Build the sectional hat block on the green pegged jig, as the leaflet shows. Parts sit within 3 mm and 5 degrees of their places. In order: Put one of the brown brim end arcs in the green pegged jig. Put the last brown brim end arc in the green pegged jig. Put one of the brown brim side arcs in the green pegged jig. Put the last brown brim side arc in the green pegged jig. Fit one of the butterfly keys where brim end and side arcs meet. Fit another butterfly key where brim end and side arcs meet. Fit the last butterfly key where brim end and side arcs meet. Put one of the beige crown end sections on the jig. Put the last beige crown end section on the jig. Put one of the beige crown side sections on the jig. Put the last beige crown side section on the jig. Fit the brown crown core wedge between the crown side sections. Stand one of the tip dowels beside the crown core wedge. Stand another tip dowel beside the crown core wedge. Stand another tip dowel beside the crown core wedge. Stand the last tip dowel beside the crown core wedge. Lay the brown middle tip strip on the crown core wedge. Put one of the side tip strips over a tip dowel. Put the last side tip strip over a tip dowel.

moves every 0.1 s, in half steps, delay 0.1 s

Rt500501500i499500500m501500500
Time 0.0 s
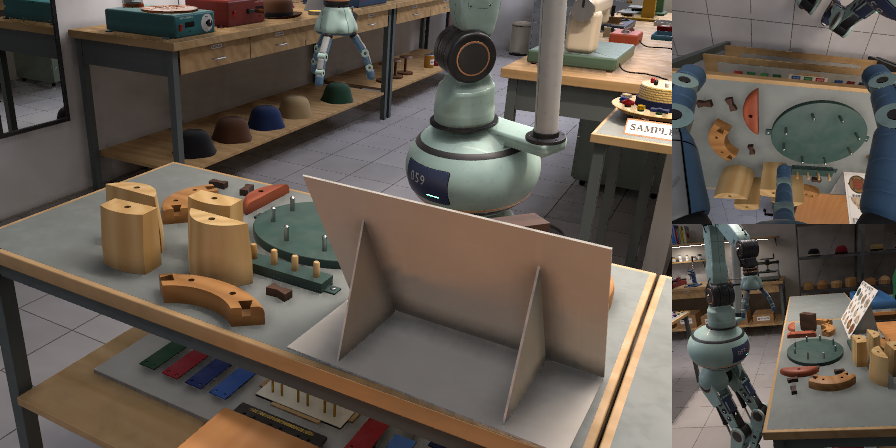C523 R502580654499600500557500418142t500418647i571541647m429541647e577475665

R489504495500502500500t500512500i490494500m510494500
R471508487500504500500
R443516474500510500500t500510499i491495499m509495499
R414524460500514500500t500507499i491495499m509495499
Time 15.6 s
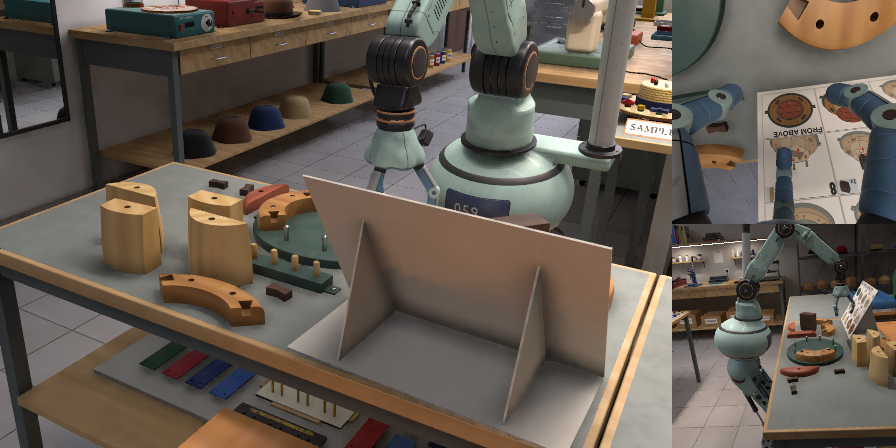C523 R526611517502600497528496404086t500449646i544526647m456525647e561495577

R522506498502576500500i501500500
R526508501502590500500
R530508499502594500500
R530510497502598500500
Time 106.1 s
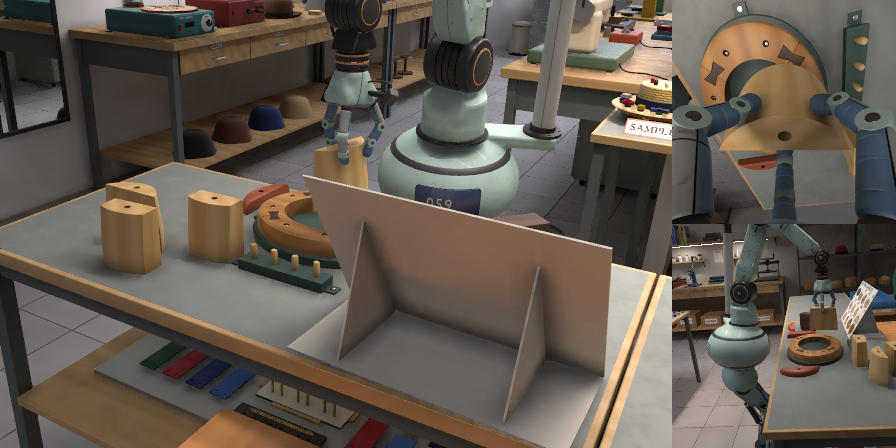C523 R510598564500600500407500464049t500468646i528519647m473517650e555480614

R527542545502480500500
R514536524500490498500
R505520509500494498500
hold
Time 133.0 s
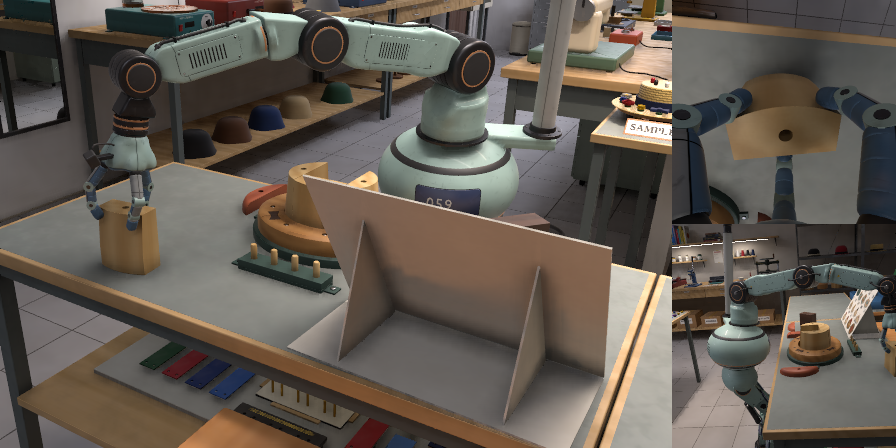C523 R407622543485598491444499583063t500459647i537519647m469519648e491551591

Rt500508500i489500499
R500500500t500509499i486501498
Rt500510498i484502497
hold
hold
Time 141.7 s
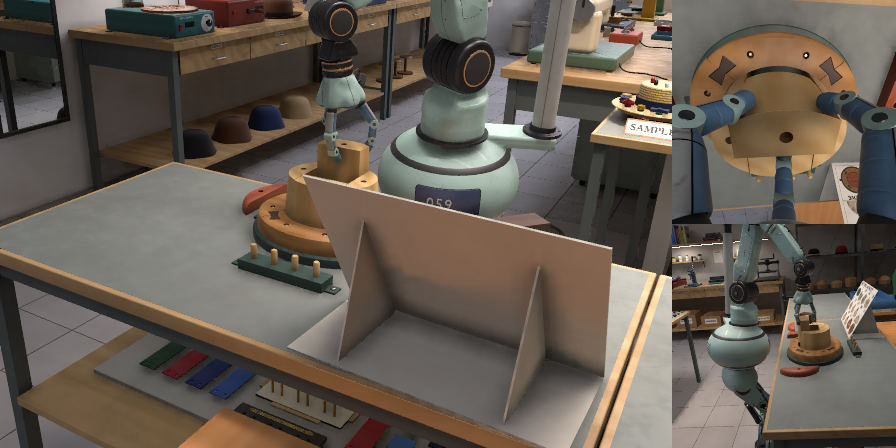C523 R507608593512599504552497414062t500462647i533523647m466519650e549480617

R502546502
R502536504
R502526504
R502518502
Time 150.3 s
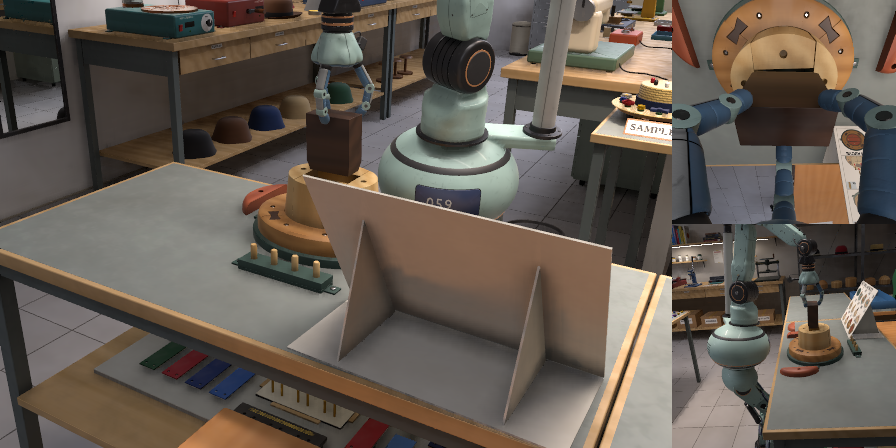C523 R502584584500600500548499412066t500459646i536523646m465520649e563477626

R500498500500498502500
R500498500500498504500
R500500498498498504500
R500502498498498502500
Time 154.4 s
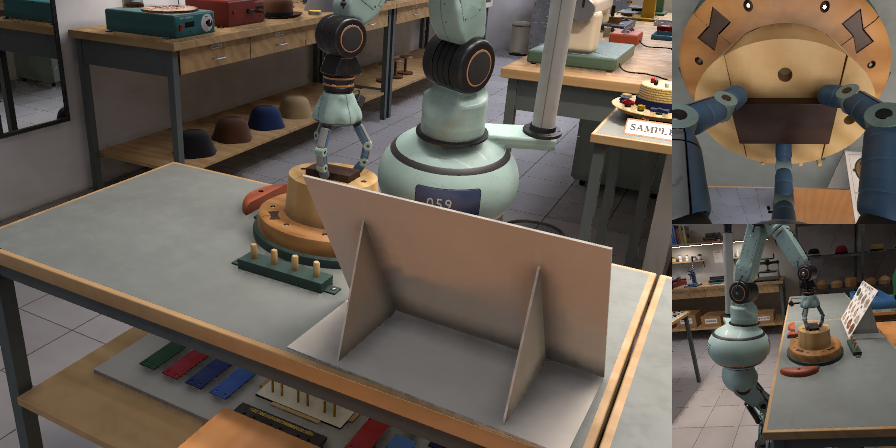C523 R502611583497600498550500414069t500455647i539520647m466520649e549481614

Rt500497500i503505500m494503500
Rt500493500i506504500m487507498
Ri507504500m488507498
Ri507503500m493504498
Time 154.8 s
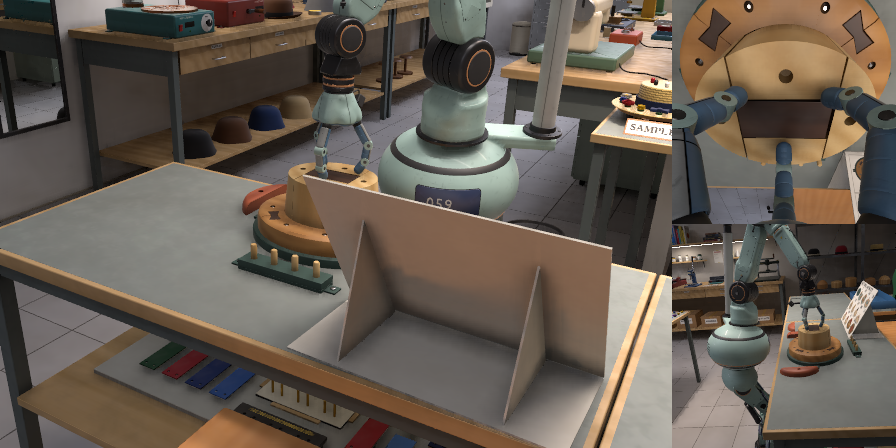C523 R502611584498600498550500414080t500452647i540525646m457524648e548481614

R500500500i507502500m500500499
Rt500499500m503499500
R500498500m503499500
R500488500m502499500
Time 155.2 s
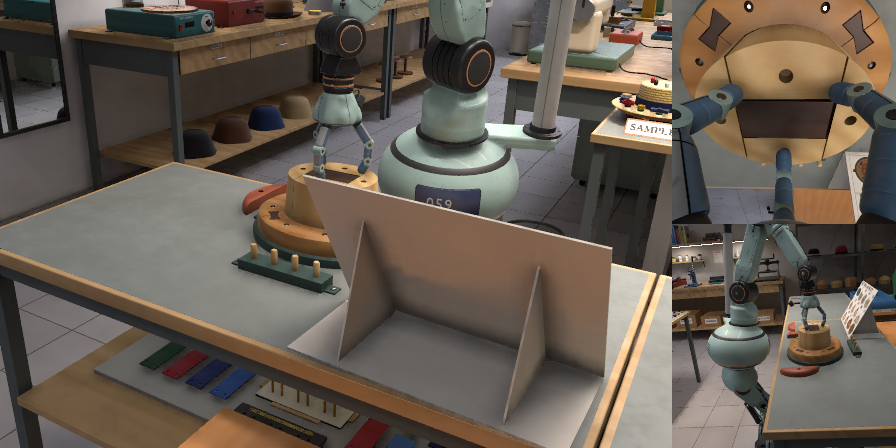C523 R502611584498600498550500414088t500450646i547527646m455526647e548481614

R500478500i498499500
R500468500i496498500
R500464500
R500476500
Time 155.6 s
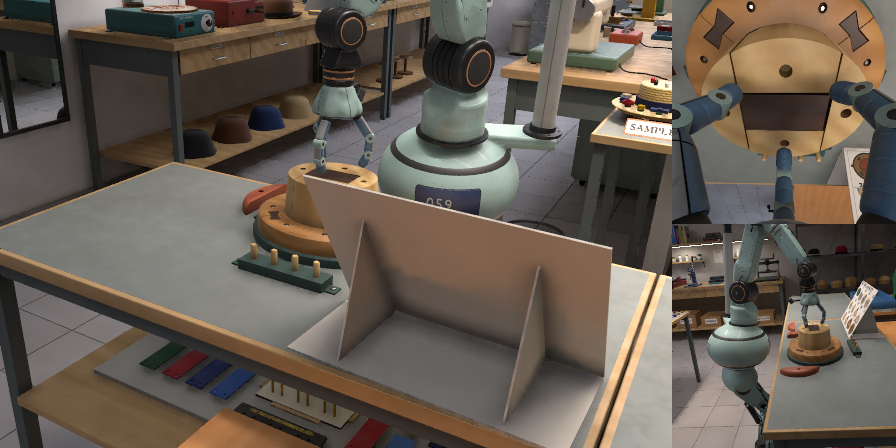C523 R502606583497600498550500414086t500450646i545526646m456526647e553479618

hold
R500500500
hold
R498498498t500506500i494497500m505497500
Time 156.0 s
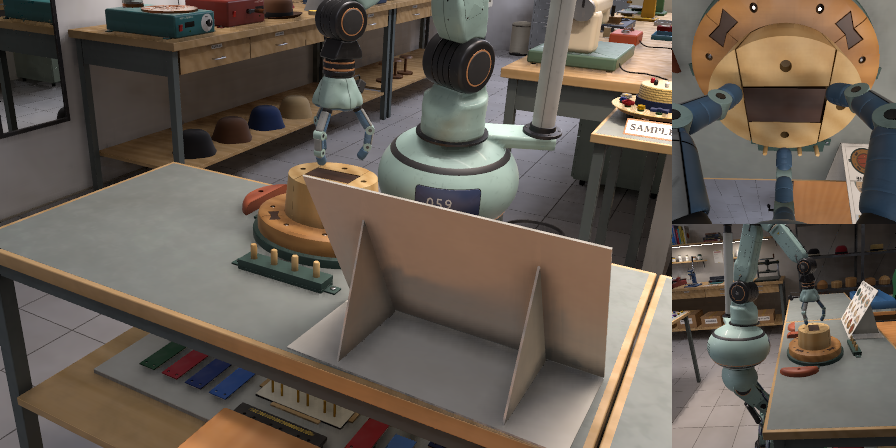C523 R502604584497600498550500414085t500450646i544525646m456526647e553479618

R489490489t500512500i489494500m510494500
R477482475t500512500i489494500m510494500
R451488446t500512500i490494500m510494500
R428500422500500498500t500512500i490494500m510494500
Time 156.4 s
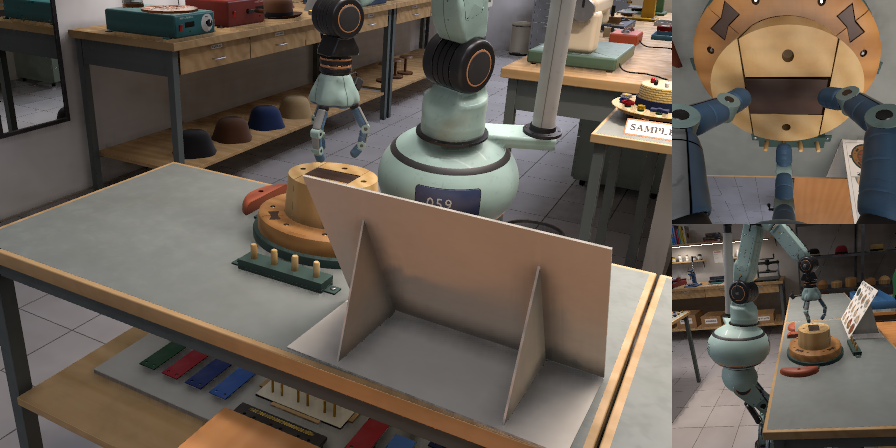C523 R498601580497600498550500414063t500461647i534520646m465520647e550481615

R414516406t500512500i490494500m510494500
R410530404502502498500t500512500i490494500m511494500
R414546406t500505500i491495500m509495500
R419560413500502500500t500504500i496498500m505497500
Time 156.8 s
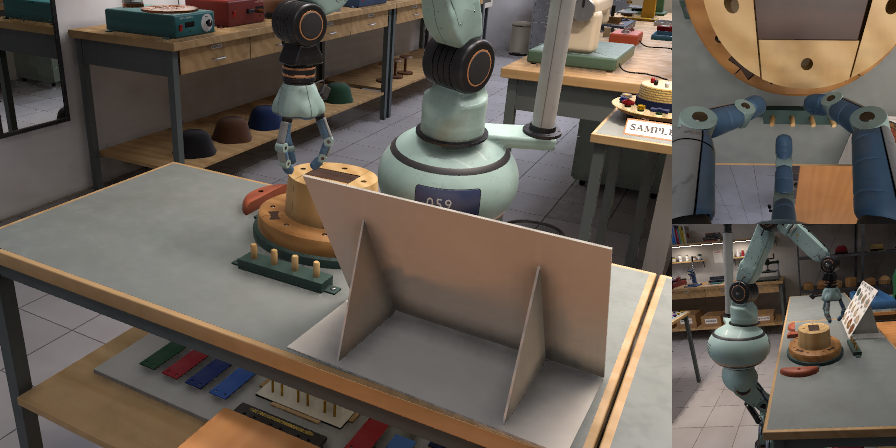C523 R480606560500600500550501413036t500476647i523513647m476514647e532493600

R432576424
R446586442498500500500t500509497i491495496m509495496
R467574466t500501500i499500500m501499500
R487552487t500507497i491495496m509495496
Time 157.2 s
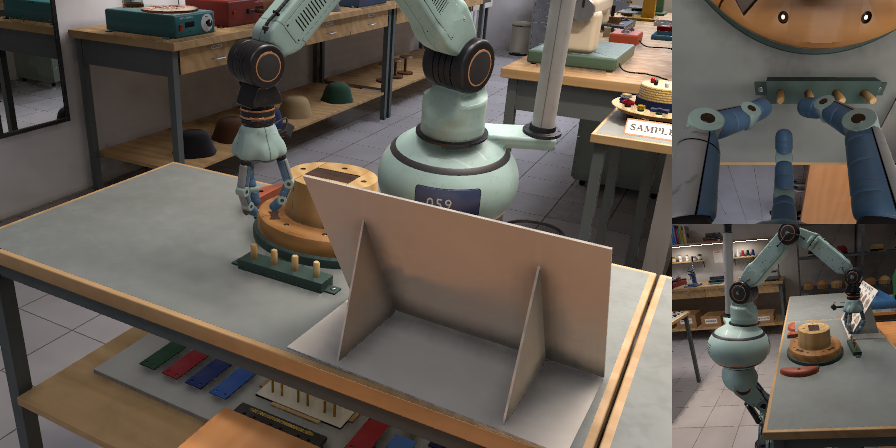C523 R466622545501600501549500413022t500482645i516509645m483510645e519510588

R498528498t500496502i503502502m497502502
Rt500497501
hold
Ri502501501
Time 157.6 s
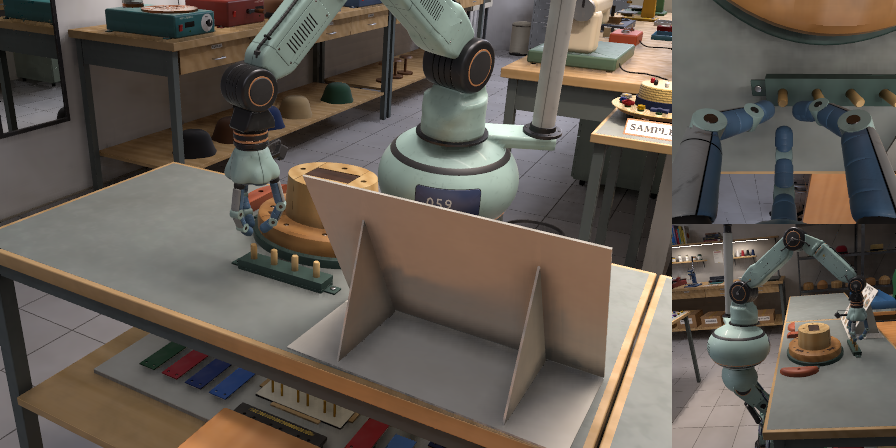C523 R465627544500600500549500413024t500479646i517510646m483510646e518511587

R500502500
R498512500
R496522500
R496534498
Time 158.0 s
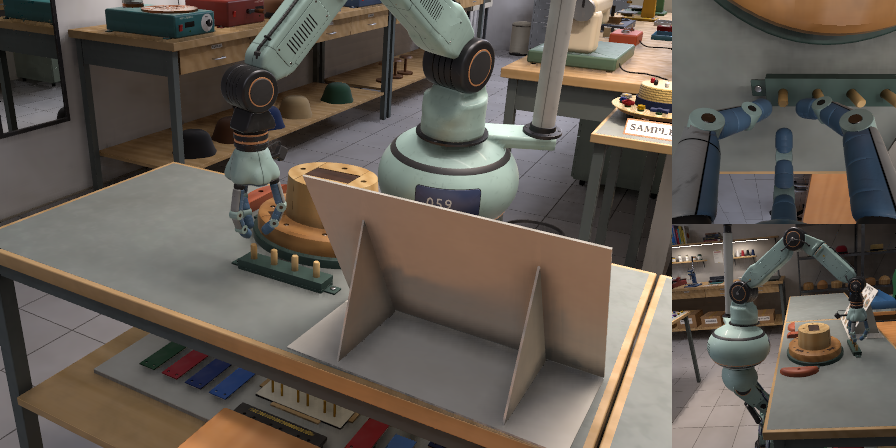C523 R465628544500600500549500413026t500479646i518511647m481511647e517512587

R498540498
R500534500
R500522500
hold
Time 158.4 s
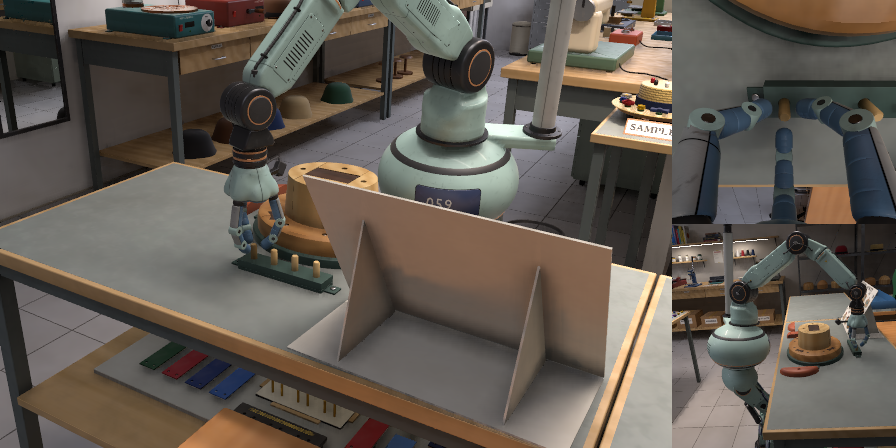C523 R464636544500600500549500413027t500479646i518511647m481511647e515517584

hold
hold
hold
Rt500504500i496497500m505497500
hold
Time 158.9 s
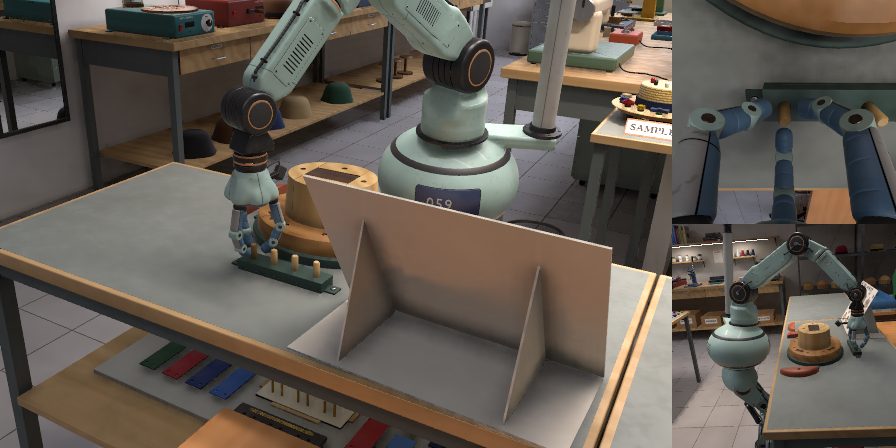C523 R465637544500600500549500413025t500479646i518510647m482511647e515517584

Rt500504500i495497500m505497500
Rt500504500i495497500m505497500
Rt500504500i495498500m505497500
Rt500504501i495497500m505497500
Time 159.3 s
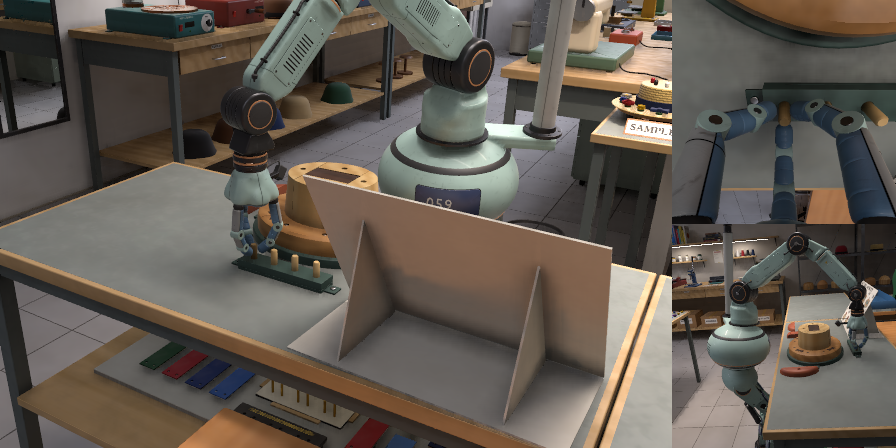C523 R465637544500600500549500413012t500485646i512507647m488507647e515517584

Rt500504500i495497499m505497499
Rt500501500i498499499m502499499
Rt500504497i494497496m506496496
R500502500t500506496i492496495m508495495
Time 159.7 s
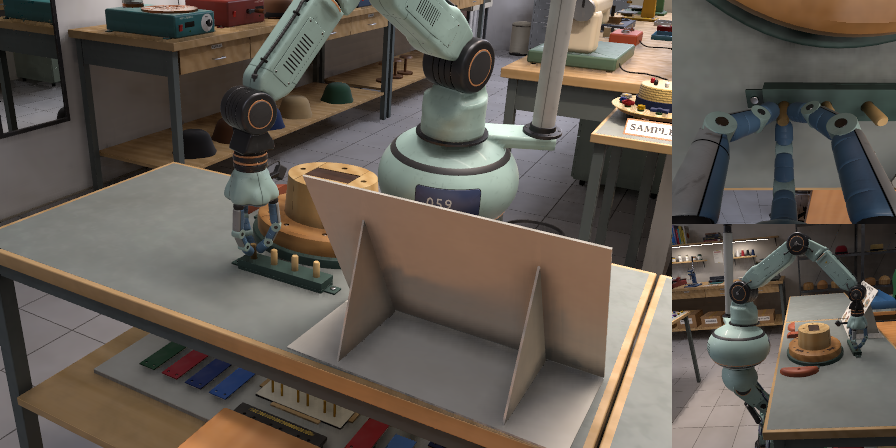C523 R465637544500600500549500413009t500486647i510506647m490506647e515517584

R500496500i493496496
R500484500t500505498
R502466502
R502446504
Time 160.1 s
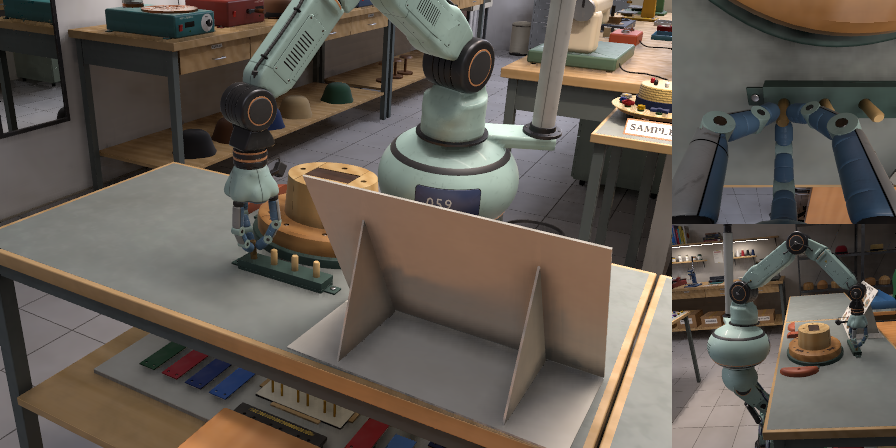C523 R465633544500600500549500413007t500487646i510505646m490505647e516515585

R506430515
R514418534
R522418553
R531422566
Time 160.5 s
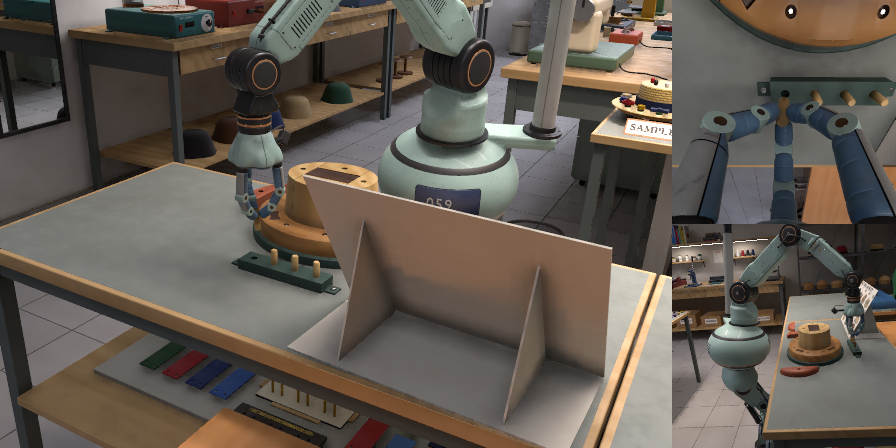C523 R468616551500600500549500413007t500487646i510505646m490505647e523502593

R534432574
R538440581
R539450587
R540460591
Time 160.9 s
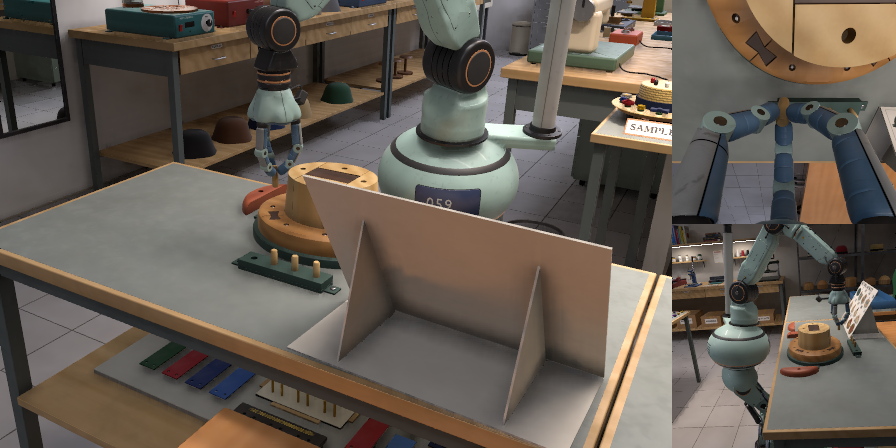C523 R476603568500600499549500413007t500487646i510505646m490505647e534489606

R542470593
R542484593
R536502576
R523520549
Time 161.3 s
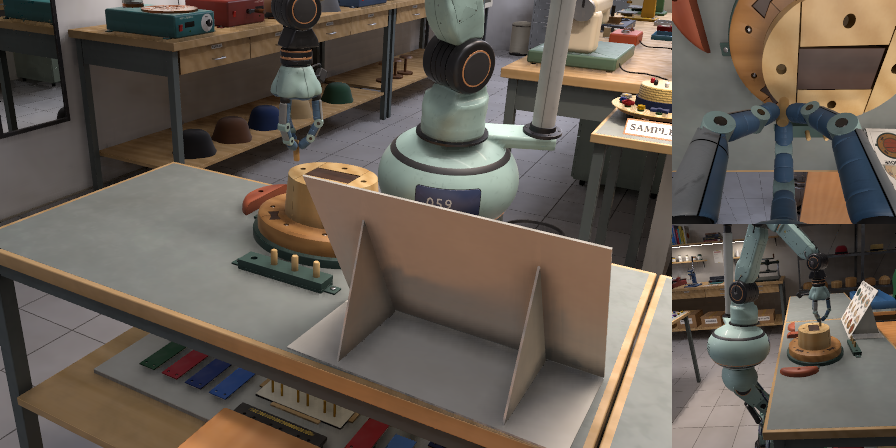C523 R485600587500600499549499413007t500487646i510505646m490505647e544482616

R510524523
R501514508
hold
hold
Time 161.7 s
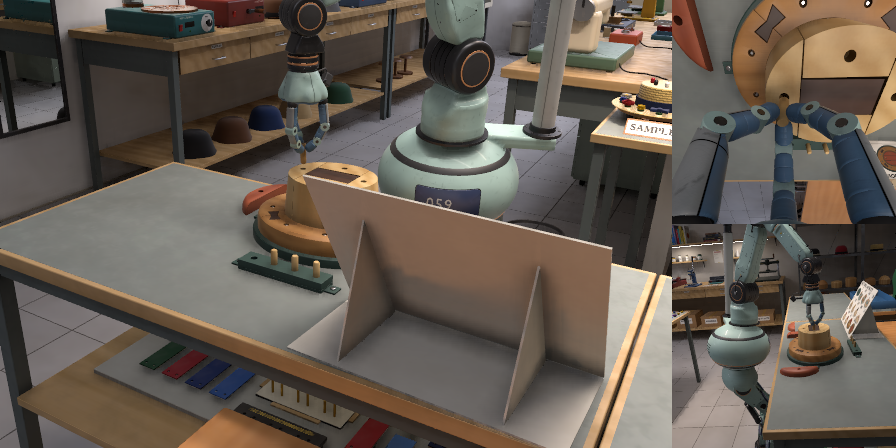C523 R486603590500600500549500413007t500487646i510505646m490505647e544482617

hold
hold
R502502500500502502500
R502502500500502504500
R502502498500500504500
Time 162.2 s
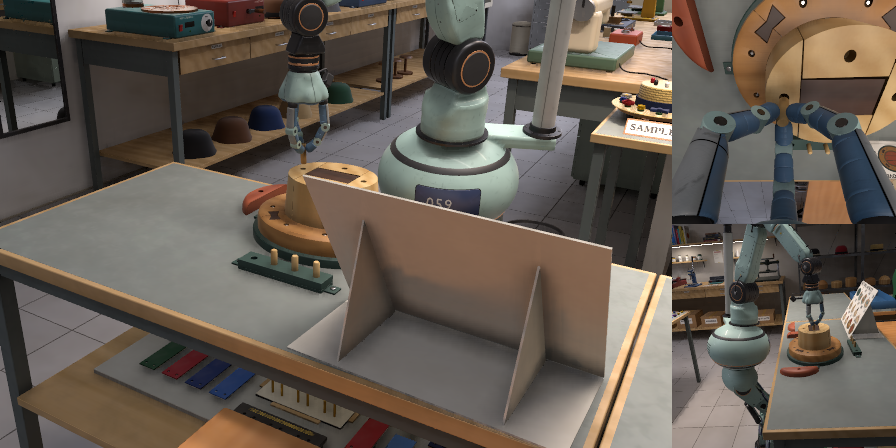C523 R486603590499600500548501413007t500487646i510505646m490505647e544482617

R502504498
R502508500500500502500
R500510500
R500510500500500502500
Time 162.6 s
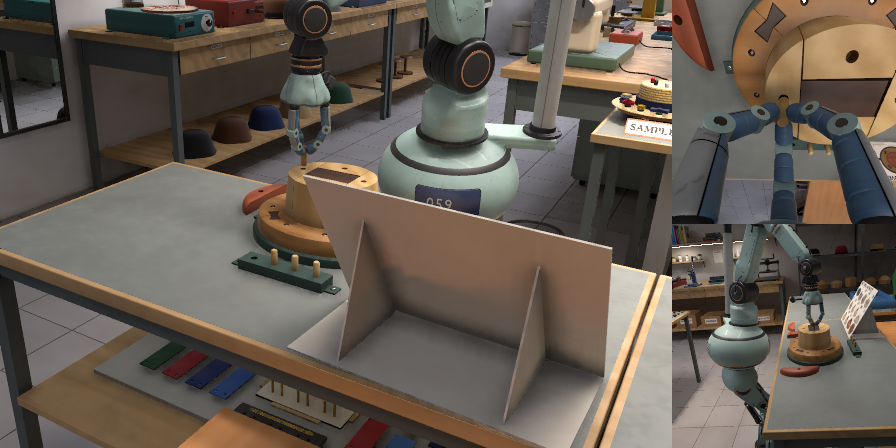C523 R486604590497600500549501413007t500487646i510505646m490505647e544482616

R500508500
R500506500
R500504500t500506497i495496497m507496496
R500506500
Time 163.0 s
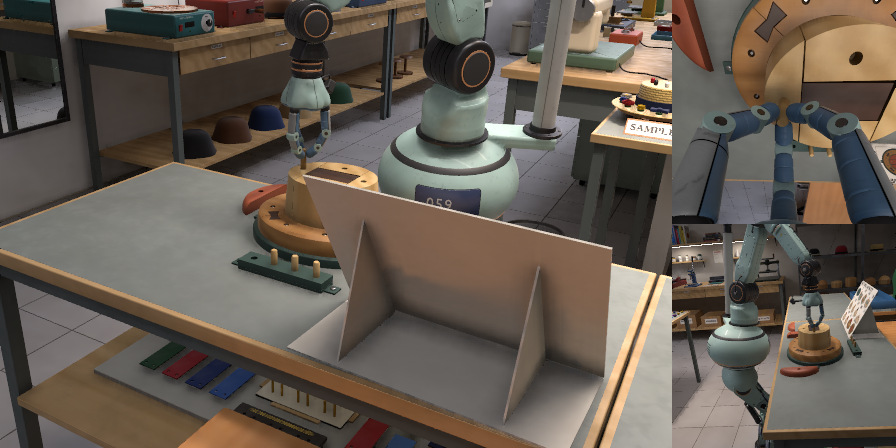C523 R486606590497600500549501413007t500487646i510505646m490505647e544482616

R500508500
R500508500
R500510500
R500510500
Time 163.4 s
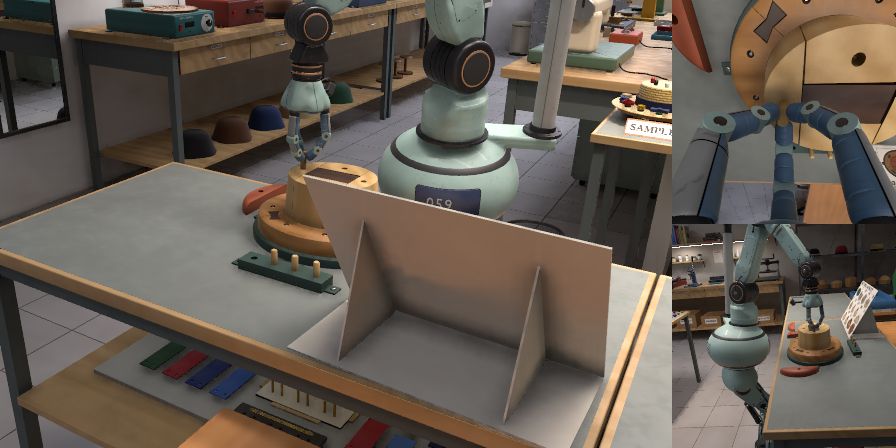C523 R486607590497600500549501413007t500487646i510505646m491505647e543482615

R500510500
R502510500
R502508500
R500504500
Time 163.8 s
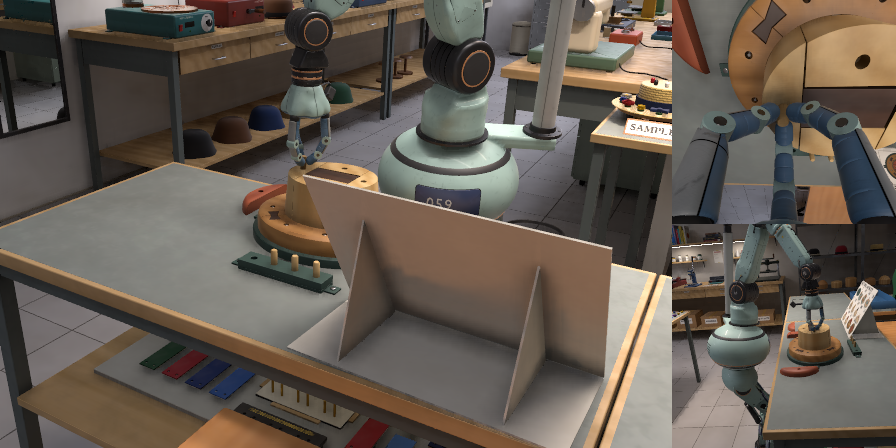C523 R487610590497600500549501413007t500487646i510505646m491505647e541483614

hold
hold
Rt500504498i495497498m505497498
Rt500501499i498499499m502499499
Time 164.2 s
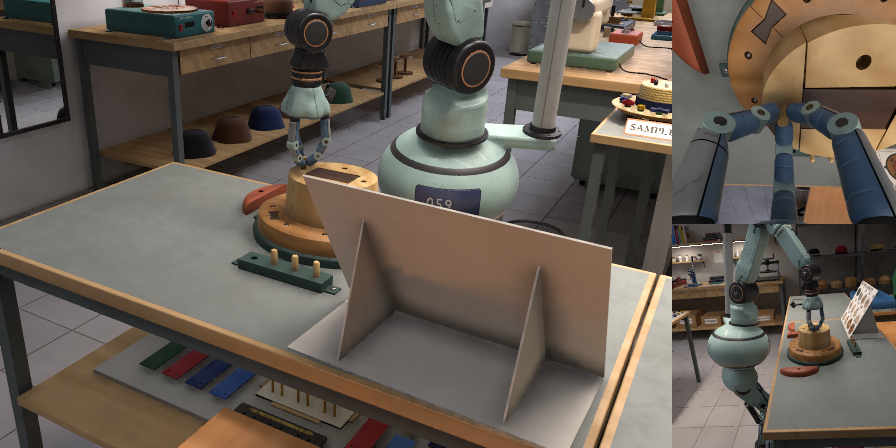C523 R486610590497600500549501413007t500487646i510505646m491505647e541483614

Rt500499500i501501500m499501500
Rt500497500i503501500m497502500
Rt500495500i505502500m496502500
Rt500492500i508505500m491505500
